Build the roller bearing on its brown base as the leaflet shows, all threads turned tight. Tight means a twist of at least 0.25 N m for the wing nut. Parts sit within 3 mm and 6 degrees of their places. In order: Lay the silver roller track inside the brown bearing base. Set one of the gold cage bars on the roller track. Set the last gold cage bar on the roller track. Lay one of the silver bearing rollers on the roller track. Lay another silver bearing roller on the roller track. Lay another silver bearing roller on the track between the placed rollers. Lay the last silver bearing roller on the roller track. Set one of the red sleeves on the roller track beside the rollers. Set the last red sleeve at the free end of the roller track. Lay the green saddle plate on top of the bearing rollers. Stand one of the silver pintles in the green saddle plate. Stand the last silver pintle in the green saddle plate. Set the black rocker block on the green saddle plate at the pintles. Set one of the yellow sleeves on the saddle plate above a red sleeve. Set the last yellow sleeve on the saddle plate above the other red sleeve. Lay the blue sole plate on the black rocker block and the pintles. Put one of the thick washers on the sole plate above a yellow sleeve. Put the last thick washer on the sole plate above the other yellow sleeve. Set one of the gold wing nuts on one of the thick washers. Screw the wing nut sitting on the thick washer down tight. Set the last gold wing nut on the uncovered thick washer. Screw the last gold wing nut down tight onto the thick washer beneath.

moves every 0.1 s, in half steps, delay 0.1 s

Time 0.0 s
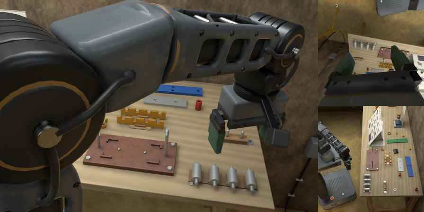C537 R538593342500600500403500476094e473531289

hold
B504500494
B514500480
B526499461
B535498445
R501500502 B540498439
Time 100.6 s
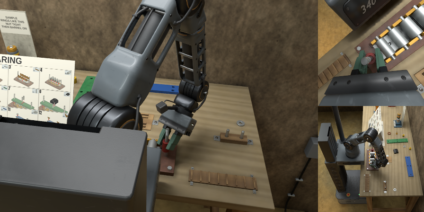C537 R506658399459574447421500561023e509542400

R500526500500500500510
R500512500500500500508
hold
R500500500
hold
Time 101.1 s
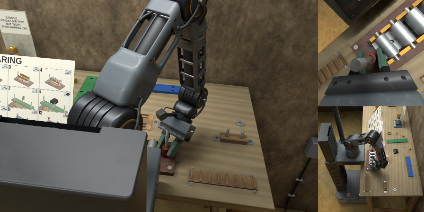C537 R507661399459574447421500561031e510545402

hold
hold
hold
R500482500500500500540
R500460500500500500540
R500436500500500500540
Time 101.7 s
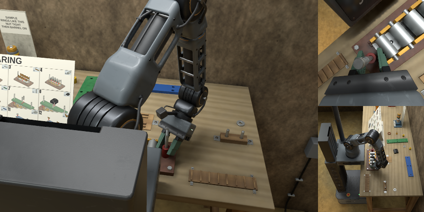C537 R507659399459574447421500561031e510544401

R500418500500500500540
R500408500500500500540
R499404499499500499535
R499402499
R499404499
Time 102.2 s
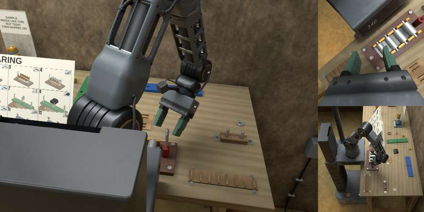C537 R506633399460575447421501561066e498527386

R500406500
R500408500
R500420500
R500434500
R500452500
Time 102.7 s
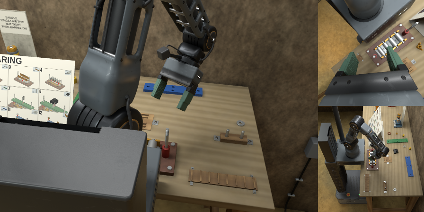C537 R506612399460575447421501561074e489521374

R500470500
R500486500
hold
hold
hold
B498500505
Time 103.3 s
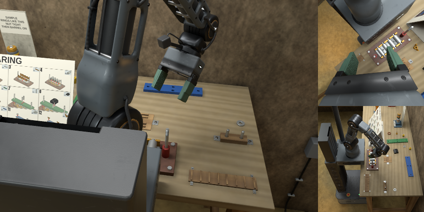C537 R506607399460574447421501561074e486519371

B495500513
R499498499 B492500523
B489500532
R499500501 B486499541
B483499549
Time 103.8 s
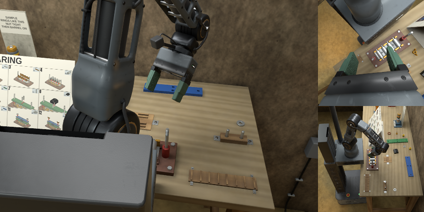C537 R501606398464574444417501555074e484519368

B480499556
R500500500500498500500 B478499561
B476498568
B474498573
B473498576
